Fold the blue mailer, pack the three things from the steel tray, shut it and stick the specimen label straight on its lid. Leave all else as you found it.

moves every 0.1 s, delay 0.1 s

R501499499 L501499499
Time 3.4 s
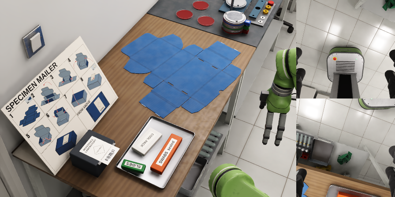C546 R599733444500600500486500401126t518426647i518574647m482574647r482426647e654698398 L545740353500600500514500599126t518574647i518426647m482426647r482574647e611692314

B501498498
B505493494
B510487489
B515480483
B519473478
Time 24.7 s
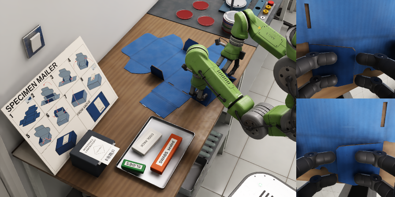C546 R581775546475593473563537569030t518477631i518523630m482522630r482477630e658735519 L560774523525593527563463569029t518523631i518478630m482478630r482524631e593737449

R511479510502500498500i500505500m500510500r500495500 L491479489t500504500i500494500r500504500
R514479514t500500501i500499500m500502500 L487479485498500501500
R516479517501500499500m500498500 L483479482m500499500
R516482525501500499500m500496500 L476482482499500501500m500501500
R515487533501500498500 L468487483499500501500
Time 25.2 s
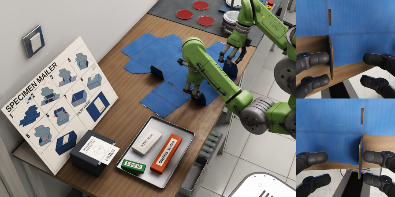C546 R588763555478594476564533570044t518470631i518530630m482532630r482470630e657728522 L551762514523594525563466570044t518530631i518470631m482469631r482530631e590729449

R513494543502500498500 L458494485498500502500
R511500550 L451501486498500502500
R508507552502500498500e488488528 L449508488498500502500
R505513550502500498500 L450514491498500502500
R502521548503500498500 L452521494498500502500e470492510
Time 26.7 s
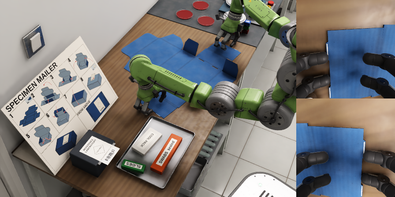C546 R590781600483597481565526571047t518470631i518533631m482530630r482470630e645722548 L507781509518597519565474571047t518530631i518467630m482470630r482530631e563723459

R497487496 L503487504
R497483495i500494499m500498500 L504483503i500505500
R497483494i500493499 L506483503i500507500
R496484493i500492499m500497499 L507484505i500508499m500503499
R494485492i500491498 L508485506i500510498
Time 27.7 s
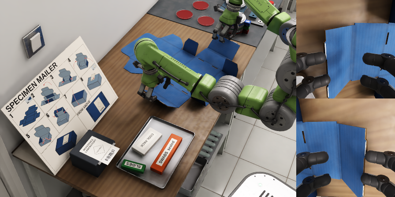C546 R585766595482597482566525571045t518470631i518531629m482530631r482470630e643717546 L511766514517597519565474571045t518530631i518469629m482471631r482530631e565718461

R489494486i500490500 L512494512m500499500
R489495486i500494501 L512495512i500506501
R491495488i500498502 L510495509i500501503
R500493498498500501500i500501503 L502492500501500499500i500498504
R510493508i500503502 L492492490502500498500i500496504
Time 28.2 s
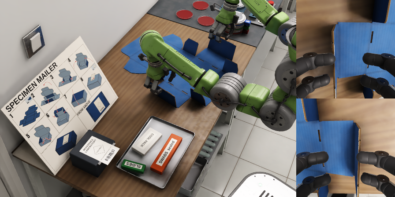C546 R581762590482597481565526571037t518470631i518522629m482530631r482470630e641716544 L516763519518596520565474571036t518530631i518478628m482470631r482530631e567717463

R516499516498500502500i500506501 L485499483502500498500i500494502
R517507517498500502500i500506500 L485507482502500498500i500494501
R511506510i500505500 L492507488i500495500
hold
L500499499
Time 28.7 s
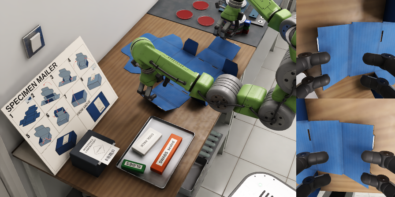C546 R587763597480596478565530570043t518470631i518529630m482530631r482470630e644716548 L510764512521595522564470570043t518530631i518471631m482470631r482530631e563716460

L501499500500500500500
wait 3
L500499499
hold
L501499499
hold
hold
R502501500 L500500498
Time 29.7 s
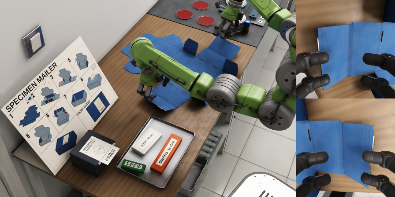C546 R587763597480596478565529570044t518470631i518530630m482530631r482470630e644716548 L510763512521595522564470570044t518530631i518470631m482470631r482530631e563716460

R506509505498500501500 L495508493501500499500
R511518510497500503500 L491517489502500498500
R510523510 L492524490503500498500
R506525506499500502500 L495525494502500498500
R502525501 L500525498501500499500
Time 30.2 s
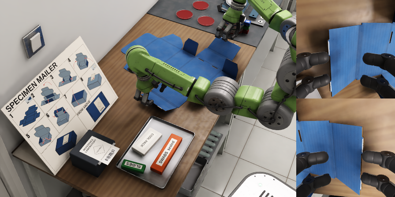C546 R590770600478594475564533569044t518470631i518530630m482530631r482470630e645718550 L507770509523594525564466569044t518530631i518470631m482470631r482530631e561718459

R499522497 L504522501
R493514489 L510514508
R487505483 L515505515
R483501480500500500500 L518501518
R483500480 L519500518
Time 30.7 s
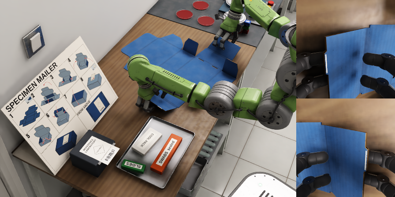C546 R587780597477594475564534569044t518470631i518530630m482530631r482470630e645723548 L510779512524594525563465569044t518530631i518470631m482470631r482530631e563723459

R484500481 L518499517
R485498483 L516497516
R488491486498500502500m500500499 L513491512502500499500
R490486487496499502500i500494500 L512487510503501497500i500506500m500504499
R492483491497499502500i500493500m500494498 L508483508503500496500i500507499m500506498
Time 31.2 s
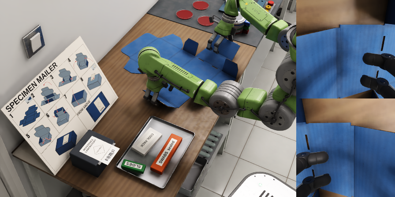C546 R579777588476594474564535569048t518470631i518534631m482534631r482470630e642723544 L518777521523594527563465569048t518530631i518466631m482466632r482530631e567724462

R494480492497500503500i500494500m500495499 L507479507503500497500i500506499
R495480491497500503500i500494500m500495499 L508479507503500497500i500506499m500505499
R494480490497500503500m500495499 L510480507503500497500m500505499
R492481489497499502500i500495499m500495499 L511481509502501497500i500505499
R490483487496499502500m500496500 L512484510502501497500m500504500
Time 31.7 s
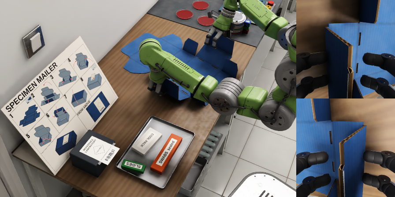C546 R576768585472592471562540568045t518470631i518531631m482531630r482470630e642721544 L521767525527591531561459568044t518530631i518470630m482470630r482530631e567722462

R489485486496500503500 L512485512503500497500
R488487486497500503500 L513487512503500497500
R488488486497500502500 L513488512503500497500m500501501
R488489485497500502500m500500501 L514489513503500497500i500500501m500500501
R487490485497500503500i500500501 L514490514503500497500m500499501
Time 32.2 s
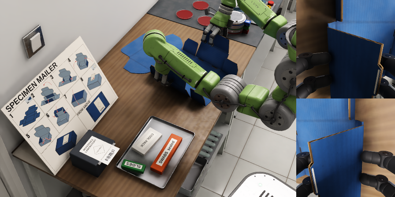C546 R569759577469589466560546565042t518470631i518527630m482528630r482470630e640719543 L528759532532588535559453565041t518530631i518473630m482472630r482530631e568720464

R487492485497500503500 L515492514503500498500i500499501
R487495484498500503500i500501501m500501500 L515494515503500498500m500499500
R487497483498500503500i500501500 L515497515502500498500i500499500
R486500483497500502500 L515499515503500497500i500499500
R488501486498500502500m500501500 L514501512m500499500
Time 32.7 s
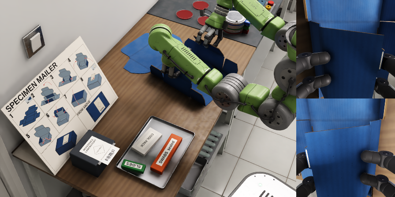C546 R562757570465586462558551563043t518470631i518529631m482529631r482470630e638720541 L534756540535585538558448563043t518530631i518471631m482471631r482530631e569721467

R500500499502500499500 L502501500499500501500i500499500
R512500511505500496500i500501500 L490500487495500505500
R518501517506500494500 L484501481494500506500
R518504518506500494500 L484504481494500506500
R517507517506500495500 L484508481494500506500
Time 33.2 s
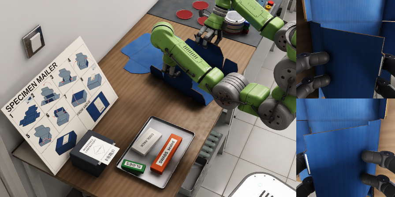C546 R563757571469589466560546565044t518470631i518530631m482530631r482470630e638720541 L533757538532588535559453565044t518530631i518470631m482470631r482530631e570720467

R517509517505500495500 L484509482494500505500
R517508517505500495500 L484508482495500504500
R518505517504500496500 L484505481496500504500
R518502518504500497500 L483502480496500504500
R519500515504500498500 L484500483497500503500
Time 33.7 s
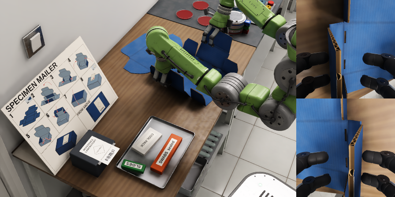C546 R572762581477594474563535569044t518470631i518530631m482530631r482470630e640718542 L524761528524593526563464569044t518530631i518470631m482470631r482530631e568719465

R522500500508502502500 L484499495498500502500
R525500483511504508500 L485499507498501501500
R527499474513505511500 L486498513
R528498474513505511500 L487498513499500501500
R527499474513505511500 L486498514499500501500
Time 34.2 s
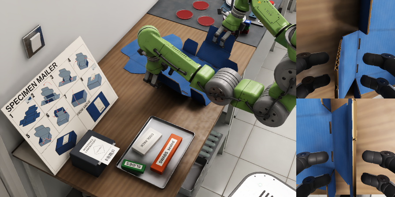C546 R584762580468594491564529571044t518470631i518530631m482530631r482470630e653726530 L515762527522595522564469570044t518530631i518470631m482470631r482530631e562715468

R526500475512505511500t500504500i500497500m500497500r500503500 L485499515499500500500
R521501476512504510500t500506500i500495500m500495500r500505500 L485499514499500500500
R516501478513504510500i500495500m500495500 L485499514499500501500t500496500i500503500m500503500r500497500
R507501481514504510500t500503500i500495500m500495500r500505500 L487499514498500501500t500494500i500505500m500505500r500495500
R499502485515503509500i500496500m500496500r500504500 L490499514498500501500i500505500m500505500r500495500
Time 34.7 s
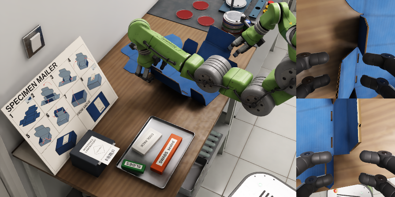C546 R596761568450585516565525572035t518475631i518526631m482526631r482474630e676735504 L507761535522596519564471571042t518529631i518470631m482471631r482529631e554708476

R495502487516503509500t500502500 L498500515495500502500i500505500m500505500r500495500
R494502487516503509500t500499499i500498499m500498499 L506501516492501504500t500498500i500504500m500504500r500496500
R495502487516503509500t500502498i500493497m500493497r500506498 L510502516491501504500
R495502488516503509500t500499500i500499500m500499500r500501500 L511502517491501503500t500501499i500502499m500503499r500498499
R494502488516502509500t500503500i500497499m500497499r500504499 L511502517491501503500t500498498i500507497m500507497r500493497
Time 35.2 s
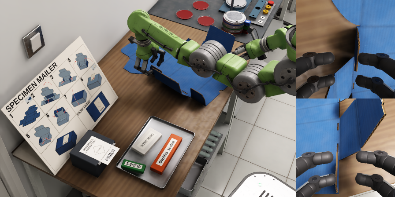C546 R593762560438565544567513573026t518477630i518519629m482519629r482480629e699736494 L507762544519598506566483573029t518523631i518478631m482478631r482522631e551698488

R494502488515502508500t500501501i500503501m500503501r500497501 L510502515492500503500t500501500i500501500m500501500r500499500
R496500491510501506500i500503501m500503501 L506501508495500502500t500498499i500503499m500503499r500497499
Rr500497501 L502499502t500499501i500497502m500497502r500503502
Li500497501m500497501r500503501
hold
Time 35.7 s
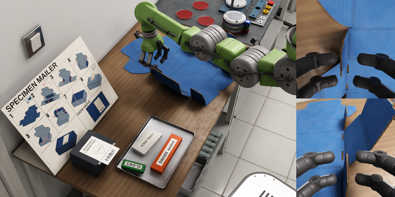C546 R591762557434550556567507574027t518478631i518521630m482521630r482478630e706737499 L510763549516599496567492574025t518522630i518481630m482481630r482519630e551693495

hold
hold
hold
Re498506500 L501499498e499498500
Re498505500 Le500501500
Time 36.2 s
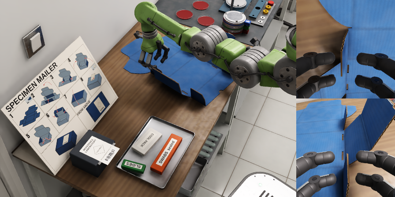C546 R591762557434550556567507574028t518478631i518522630m482522630r482478630e706737499 L509763549516599496567492574028t518522631i518478630m482478631r482522631e551693495

hold
hold
hold
R499508500506501505500t500502500i500499500m500499500r500502500 L501507499500500503500t500498499i500502499m500502499r500498499
R498516500512501510500t500504498i500495498m500495498r500505498 L502516500501500505500t500496498i500505498m500505498r500495498
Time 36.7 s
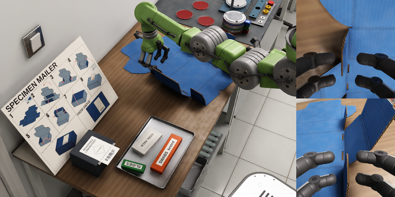C546 R591762557434550556567507574028t518478631i518522630m482522630r482478630e706738499 L509763549516599496567492574028t518522631i518478630m482478631r482522631e551693494

R498520499514501512500t500502500i500499500m500499500r500501500 L503520500501500505500t500499500i500501500m500501500r500499500
R498520499514501513500t500502499i500497499m500497499r500503499 L502519500501500505500t500498499i500503499m500503499r500497499
R497521499515501513500t500499501i500501501m500501501r500499501 L502520500501499505500t500501501i500499501m500499501r500501501
R497519499514500512500t500501501i500498501m500498501r500502501 L502519500501499504500t500499501i500501501m500502501r500498501
R497510498509499507500t500504501i500496501m500496501r500504501 L502511500t500496501i500504501m500504501r500496501
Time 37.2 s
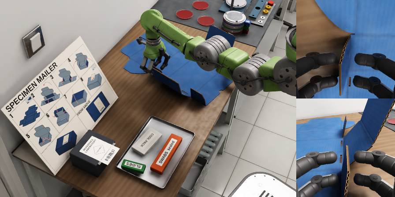C546 R590772558428520566568503573022t518482630i518519630m482519630r482481630e709743503 L510773549507600497567497574022t518519630i518481629m482481630r482519629e556703493

R498502497505500501500
R499498497503500498500t500504500i500495500m500495500r500505500 L501499500t500496500i500505500m500505500r500495500
R499498497503500498500t500503500i500495500m500495500r500505500 L502499500t500497500i500505500m500505500r500495500
R499499498502500498500t500503500i500495500m500495500r500505500 L502498500500501501500t500497500i500505500m500505500r500495500
R499499498502500498500t500503500i500495500m500495500r500505500 L502499500t500497500i500505500m500505500r500495500
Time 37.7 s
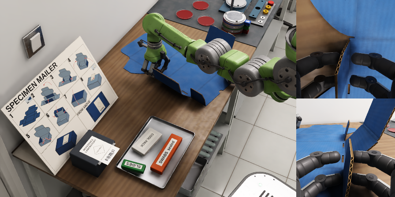C546 R588774557426511567567497574011t518487631i518514631m482513631r482487631e707745505 L510776550505600498567498574011t518514631i518486630m482487631r482513631e557705493

R499499498502500498500t500504500i500495500m500495500r500505500 L502499500500500500500t500496500i500505500m500505500r500495500
R499499498502500498500t500504500i500495500m500495500r500501500 Lt500496500i500505500m500505500r500495500
R499499497503500498500t500504500i500500499m500495500 L502499500t500496500i500505500m500502500r500498500
R499500497503500498500t500500499i500499499m500499499r500501499 L502499500t500496500i500499500m500500499r500500499
R499500498502500498500t500504496i500491494m500492494r500510494 L502499500t500498498i500505497m500506497r500494497
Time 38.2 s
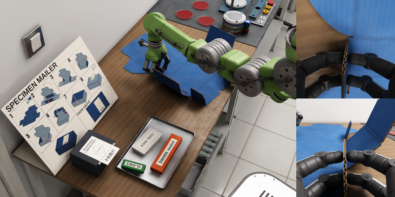C546 R587774556427511567567492574001t518492631i518508631m482507631r482491631e707745506 L511776551505600498567498574000t518509631i518492631m482492631r482508631e557705493

R498499498501501497500t500509493i500482489m500485489r500518489 L502499500501500501500t500493494i500513491m500514491r500486491
R498497500496501493500t500513491i500479485m500480485r500522484 L502498499503500503500t500489491i500521485m500521485r500480486
R497495503491500489500i500480486r500521485 L503497497505500505500t500488490i500521484m500521484r500479484
R496494504488500487500 L503496496506500506500t500488491i500520485
R496494503487500487500 L504496497506500507500
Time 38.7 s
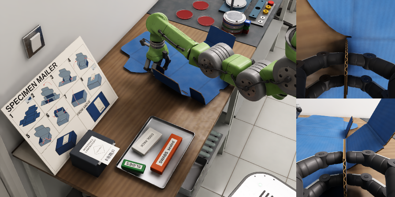C546 R586773556429521567566488574000t518493629i518507629m482507630r482492630e706744506 L511776551501600501567498574000t518507630i518493630m482493630r482508630e560710490

R495494503487500487500 L503497498506500507500
R494496504487499486500 L503497497506500507500
R493497504487499486500 L503496497506500506500
R494497504487500486500 L504497497506501506500
R494497504487500486500 L504497497507501507500
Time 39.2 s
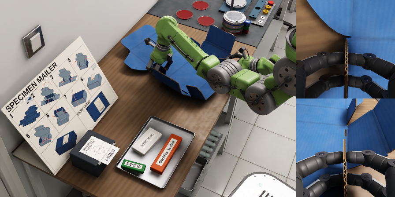C546 R583772559439555557563489577000t518493629i518507629m482507630r482493630e694743503 L512774550488598513567499574000t518507630i518493630m482493630r482508630e569721481

R493497505487500486500 L504497496507500507500
R493498505486500485500e457503511 L504497497507500507500e508509491
R493499505486500486500 L505497497506501507500e513512484
R493499506487500486500 L505498497507501507500
R494500506487501486500 L505499496507500507500
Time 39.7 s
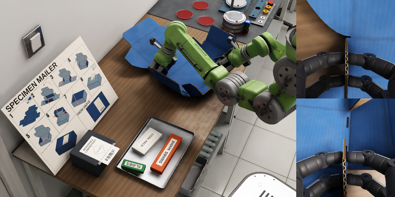C546 R581772561454578542560492580000t518493629i518507629m482507630r482493630e678744507 L513772549477595523568499574000t518507630i518493630m482493630r482508630e575727475

R494501505487501486500 L505499497507500507500
R494501505487501485500t500512492i500480487m500479484r500521484 L505498497507501507500
R494502505487501486500 L505498497506501506500
R494503506487501486500 L505499497506500507500
R495503505487501486500 L505499497507500507500
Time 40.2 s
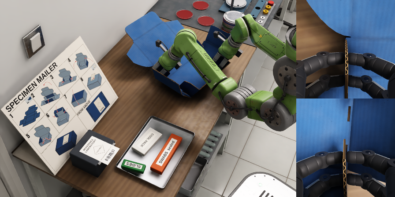C546 R578773563479596520558496581000t518493630i518507630m482507630r482493630e654737519 L515771547464587534568499574000t518507630i518493630m482493630r482508630e583735465

R495504505487501486500 L506499497507501507500
R495504505487501486500 L505499497506501507500
R495505504487501486500 L505500497506501507500
R495505504488501486500 L505500497507501507500
R496505503489501487500 L505499497507501506500i500521484m500521485r500479485
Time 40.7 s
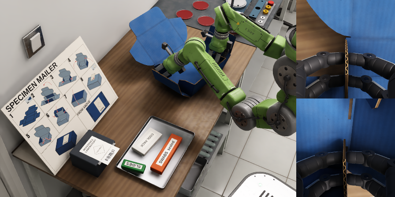C546 R576775565502600499557500582000t518493630i518507630m482507630r482493630e640728528 L516771546455579542568499573000t518507630i518493630m482493630r482508630e588739459

R498503502493501491500 L505499498504500504500
hold
hold
R501501499
L503501500t500489492i500520485m500520487r500480487
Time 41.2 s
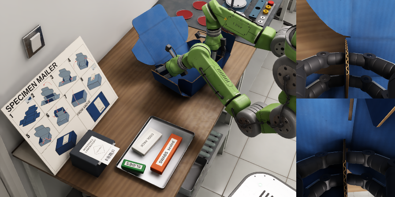C546 R575776566514598488557501582000t518493629i518507630m482507631r482493631e632722533 L517770545450573546568499574000t518507630i518493630m482493630r482507630e591742455

L505503498t500491493i500518487m500518489r500482489
L508506495500499501500i500516489m500516490r500484490
Rt500511493m500478482r500521483 L511507493499499501500t500492494m500515490r500485490
L512508493499499500500t500493495i500515490m500514491r500485491
L513510492499498500500r500486491
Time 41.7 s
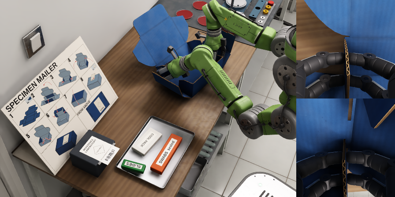C546 R575776566514598489557501582000t518493629i518507630m482507631r482493631e632722533 L518771544448572546566500575000t518507630i518492630m482493631r482508631e593742453

L514512492498498499500t500494495i500514491m500513491
L514515491498498498500i500514493
L514517491498498498500
L513519492498499497500
L511521493499500497500
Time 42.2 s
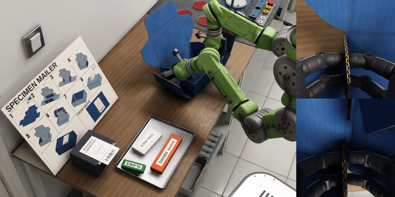C546 R575776566514598489557501582000t518493629i518507630m482507631r482493631e632722533 L523772541444571543562501578000t519507628i518492630m482493631r482508632e597743449

L510523493499500498500t500495498i500514493
L508524495500500499500m500513491r500487490
L506521497501501500500
L504517498501501501500
L503515499501501501500
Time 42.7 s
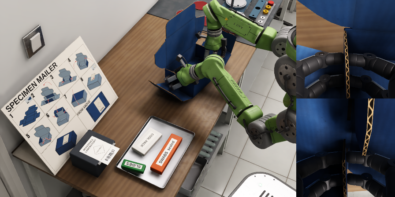C546 R576776566514598489557501582000t518493629i518507630m482507631r482493631e632722533 L525776539443568545561499579000t519506627i518491630m482493631r482507632e599745445

Ri500481488 L503515499502501502500
L503515498502501502500
hold
hold
R499499501502502502500t500508495i500485491m500482486r500517487e505499497
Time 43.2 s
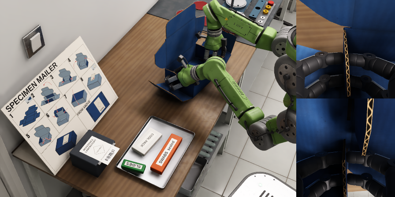C546 R576776566514598488557501582000t518493629i518507630m482507631r482493631e632722533 L525776539441566546561499579000t519506628i518491630m482493631r482507631e600745444

R499497502505503506500t500503498i500494497m500493496r500506496e512500493 Le504501492
R499496503507504508500t500499500i500501500m500500501r500500501
R500496504508504508500t500499499m500501500r500499500
R500497505508504508500t500498499i500502499m500502500r500498500
R500497505508504508500t500498499i500502499m500503499r500498499
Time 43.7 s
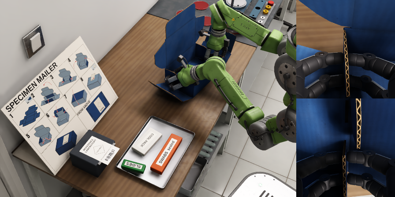C546 R575774567503600496560501580001t518491630i518508631m482508631r482492632e638724530 L525776539441567546561499580000t519506628i518491630m482493631r482507631e600745444

R501498505507503508500t500495500i500506499m500507500r500494499
R501498504507503508500t500489501i500511500m500511500r500487499
R497500505506502507500t500491501m500510500r500486499 L502516498
R492501507505501506500t500505501i500497501m500496500r500503500
R489501509504500505500i500496500m500495500r500504500
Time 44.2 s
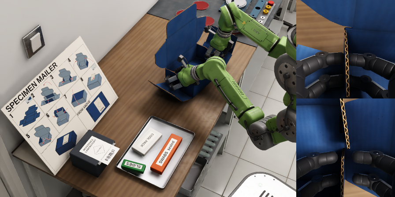C546 R574773570488599509564500577021t518481630i518518630m482518630r482480630e645730525 L526776539441566546561499579000t519506628i518492630m482493631r482507631e600745444

R489501509503500504500i500495500
R492501506502500502500t500504500i500495500m500495500r500505500
Rm500495500
R499500499t500502500i500495500m500495500r500505500
R499500498t500503500i500495500m500495500r500505500
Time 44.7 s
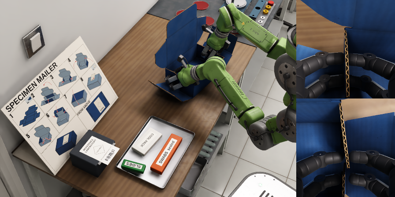C546 R570774573483598514564500577004t518491631i518511631m482511631r482486631e644731526 L526776539441567546561499579000t519506628i518492630m482493631r482507631e600745444

R498500498t500504500i500495500m500495500r500505500
Rt500499500i500500499r500505500
R499500499t500502498i500495497m500496498r500504498
R499501499t500508494i500487492m500488492r500511493
Rt500513490i500480486m500481485r500518486
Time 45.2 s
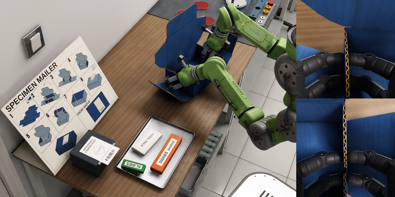C546 R570773572483597514564500577001t518492631i518509631m482507631r482491631e644731525 L526776539441567546561499579000t519506628i518492630m482493631r482507631e600745444

R499500500501500501500t500514490i500479485m500480484r500520485
R499502500504500505500
R499504500507500508500 L502515498501501501500t500496499i500510495m500510494r500490494
R499506500509500510500r500520486 L502513498500501500500t500499499i500504498m500504498r500496498
R498508500509500511500i500479484m500480486r500520487 L502511498499501499500t500501500i500500501m500499500r500501500
